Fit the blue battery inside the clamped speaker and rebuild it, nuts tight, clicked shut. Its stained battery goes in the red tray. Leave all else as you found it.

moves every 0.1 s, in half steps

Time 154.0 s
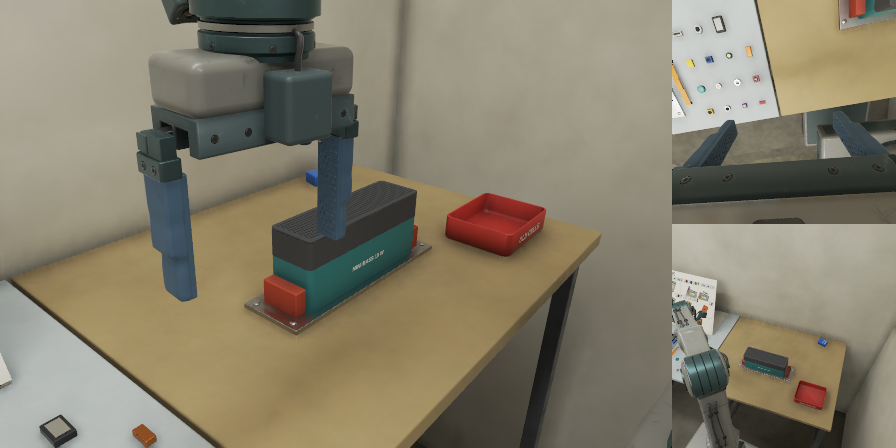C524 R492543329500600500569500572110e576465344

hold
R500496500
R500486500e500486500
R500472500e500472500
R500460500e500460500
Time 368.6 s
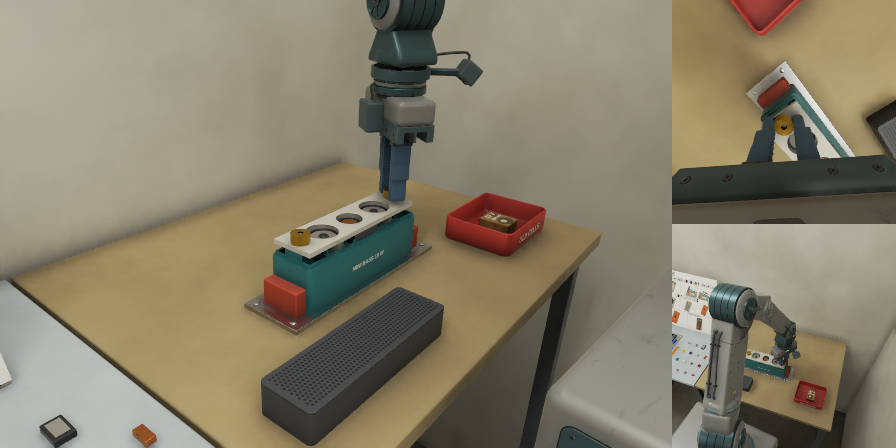C524 R519565417499600500532500405021e551440369

R503502500501622499500
R503500500501622499500
R503500500500612500500
R503500500501570499500
R503500500501526499500
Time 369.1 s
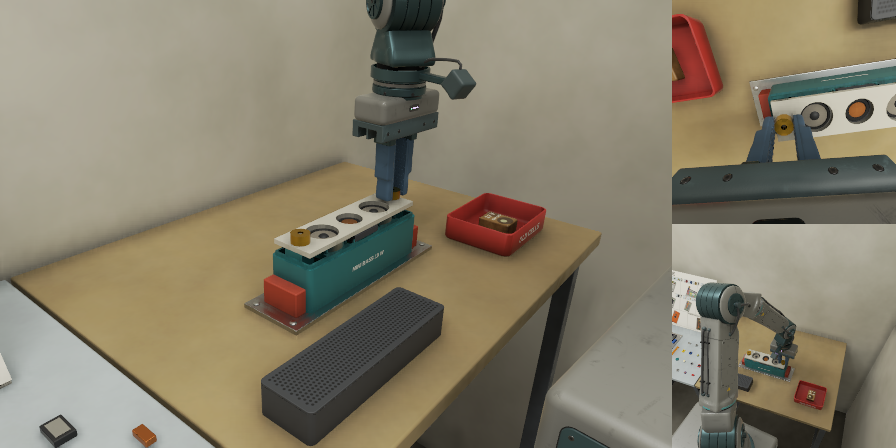C524 R519565417500600500431500428021e544442363

hold
hold
R500500500500500500500
hold
hold
hold
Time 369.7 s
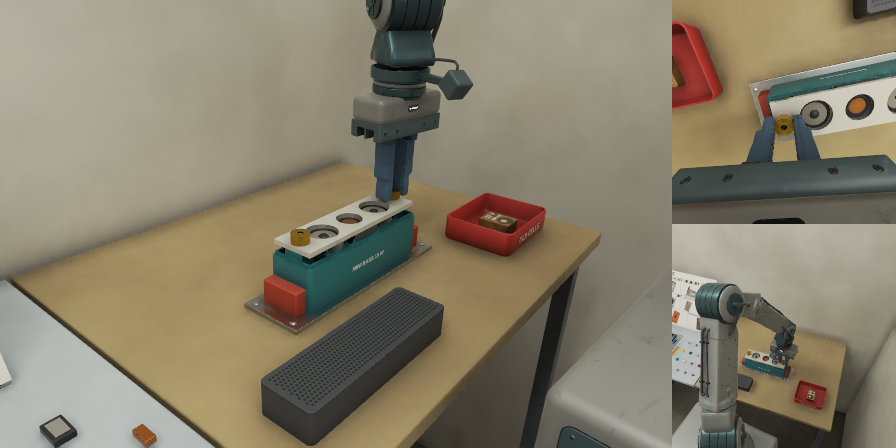C524 R519565417499600500429500430021e544442363

R500500500500498500510
hold
hold
hold
R500500500500482500500
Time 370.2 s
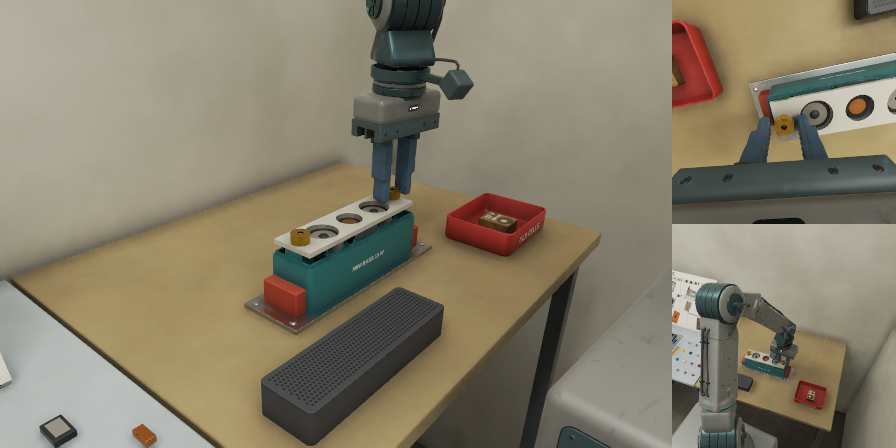C524 R519565417500600500430500428031e544442363

R503500500500436500500
R504500501500396500500
R503500500499380499500
R500500500499378499500
R500500500500380500500
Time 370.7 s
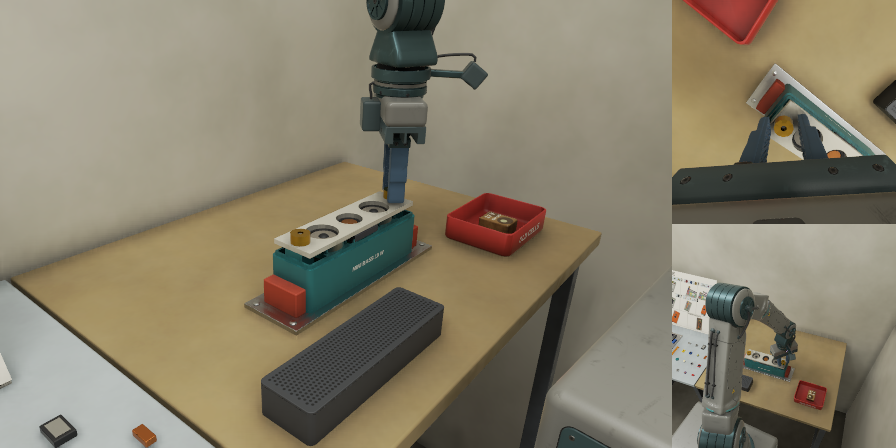C524 R519565417500600500520500402031e550440368

R500500500500380500500
R500500500500380500500
R500500500500380500500
R500500500499378499500
R499502499499378499500
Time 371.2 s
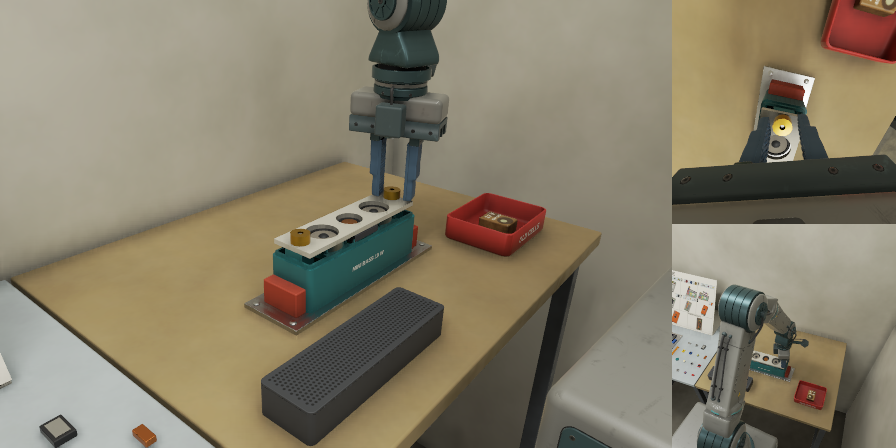C524 R519565417500600500597500476031e557439375

R500502500500380500500
R500500500500380500500
R500500500500380500500
R500500500499380499500
R500500500499380499500
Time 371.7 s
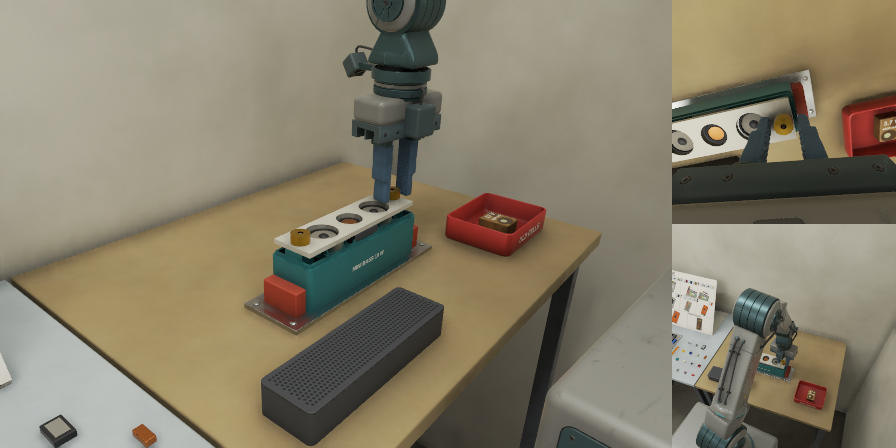C524 R519565417500600500565500576031e563439381

R500500500500378500500
R500500500500378500500
R500500500500380500500
R500500500500380500500e532508533
R500500500500380500500
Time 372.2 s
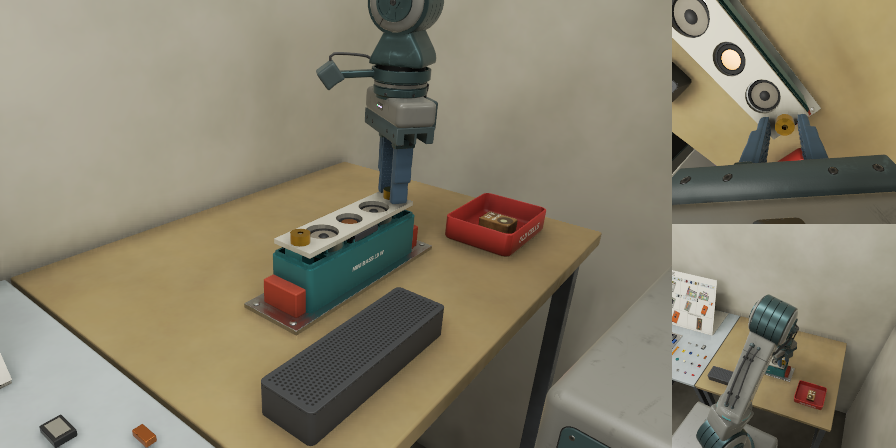C524 R519565417500600500469500595031e570441389

R500500500500380500500
R499500499500380500500
R500500500500380500500
R501500501500380500500
R500500500500378500500
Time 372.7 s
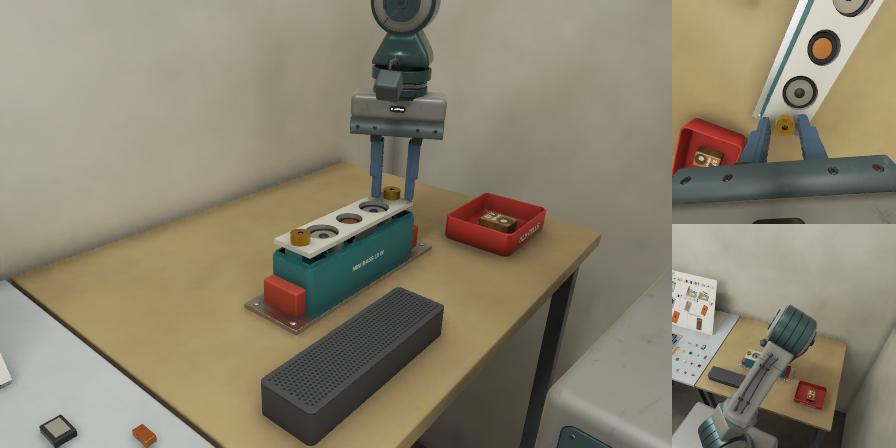C524 R519565417500600500401500514031e578444397

R500500500500378500500
R500500500500380500500
R500500500501398501480
R500500500501444501500
R500500500500484500500
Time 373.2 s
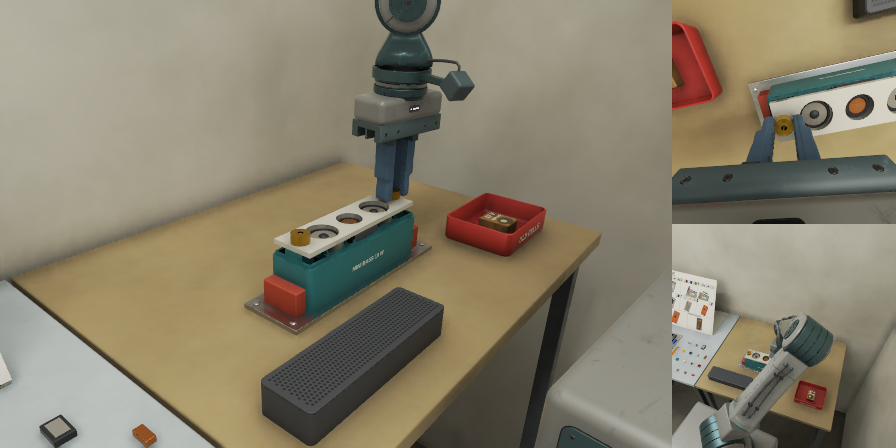C524 R519565417500600501429500429021e585449405

hold
R500500500500520500500
R500500500500564500500
R500500500500604500500
R500502500500618500500
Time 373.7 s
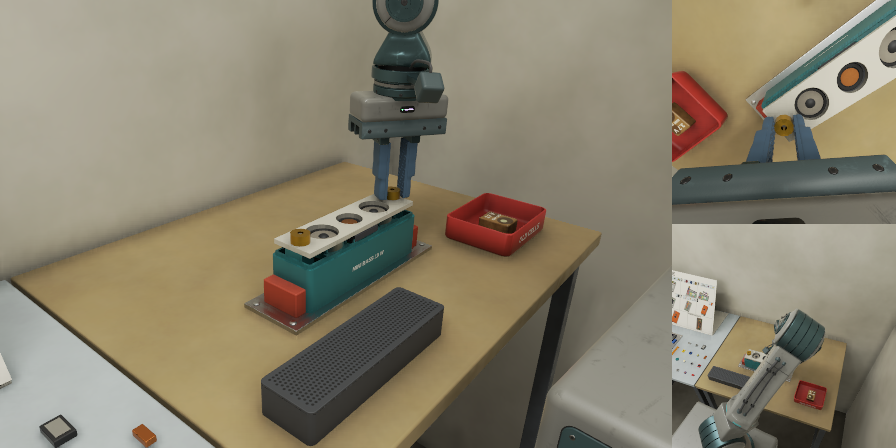C524 R519565417500600501403500476021e581447401

R500502500499620501500
R500502500499622501500
R500502500499622499500
R500502500499620499500
R503502500500620500500
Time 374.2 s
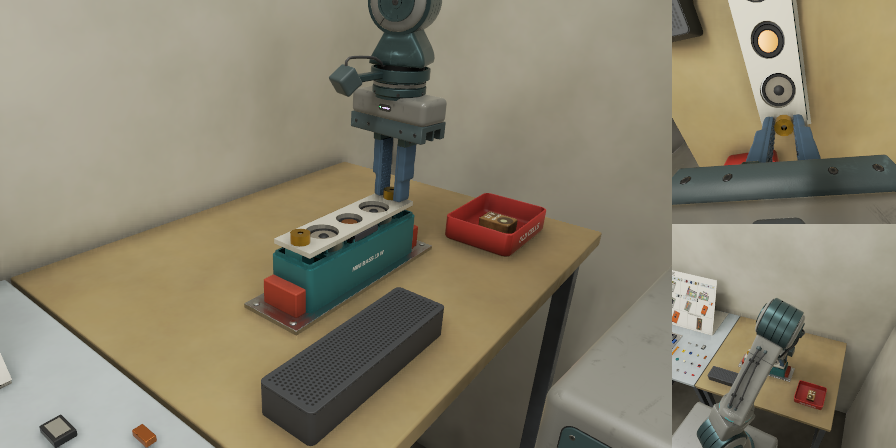C524 R519565417500600500436500576021e573442392

R503502500500622500500e476492475
R503502500500622500500
R501502499500620500500
R501502499500620500500
R501502499500620500500
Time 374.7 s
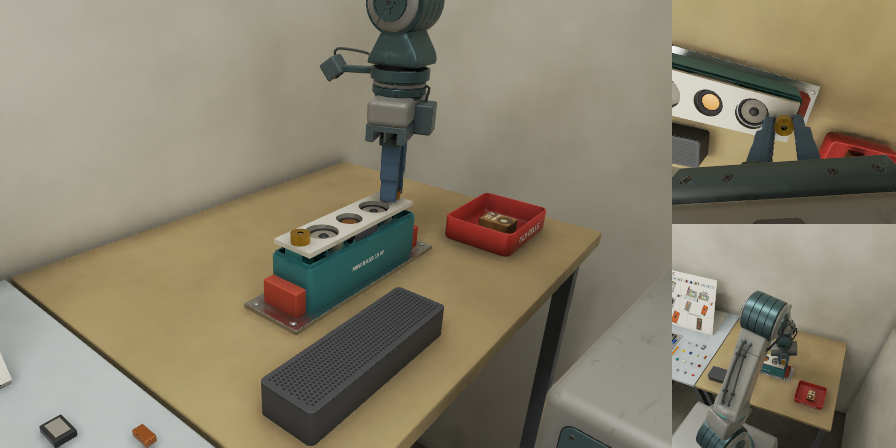C524 R519565417500600500531500595021e566440385

R501502499500620500500
R501502499500622500500
R501502499500622500500
R501502499500620500500
R501502499500620500500
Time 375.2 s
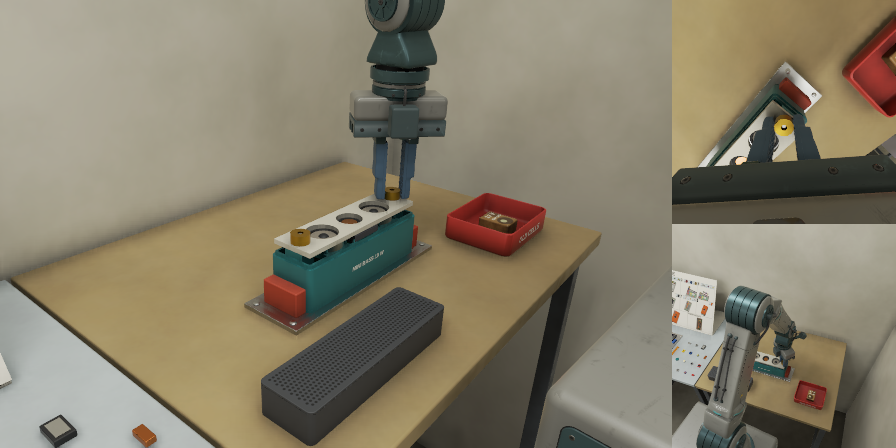C524 R519565417500600500600500503021e559439378

R501502499500620500500
R501500499500620500500
R501500499501622501500e481502479
R501500499501622501500
R501500499501620501500
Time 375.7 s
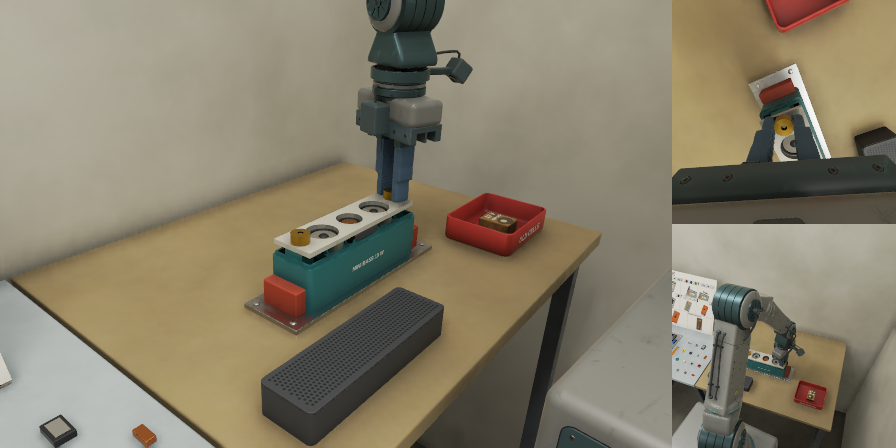C524 R519565417500600500546500411021e553440372

R501500499501620501500
R500500500501620501500
R500500500501620499500
R500500500501622499500
R500500500503604500500
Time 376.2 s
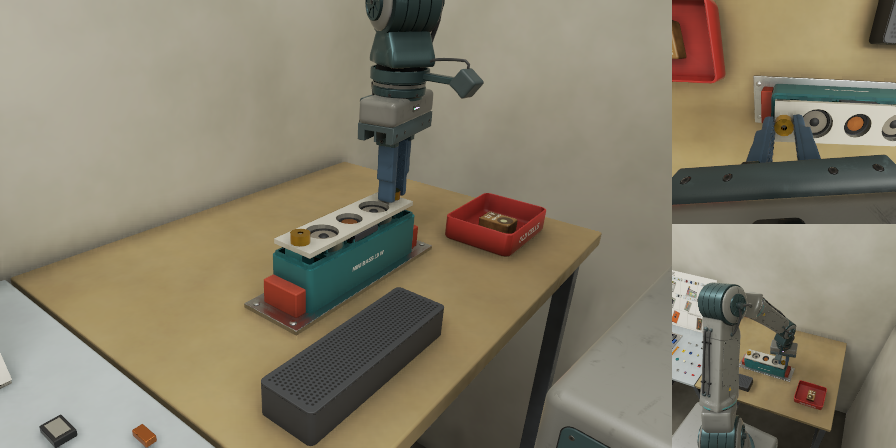C524 R519565417500600499441499419021e545442364

R500500500503556500500
hold
hold
R500500500500500500510
hold
